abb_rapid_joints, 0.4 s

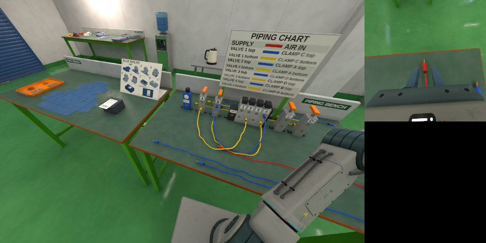R joints 37 56 -42 61 24 51 26, 418 -637 65, -3 -42 -91, -100 8 0, 32. Torso joints 441. Base. Camera 3 173 607, 70 20 -68, 27 -96 0
MoveAbsJ [36.6,55.8,-41.9,61.1,23.9,51.4,25.9], vmax, fine, tool0;
g_MoveTo 31.5;
Set_torso [440.6];
Set_base [0.0,0.0,0.0];

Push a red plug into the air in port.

MoveAbsJ [37.6,59.2,-40.2,61.4,24.8,47.4,25.6], vmax, fine, tool0;
Set_base [0.1,0.0,0.0];
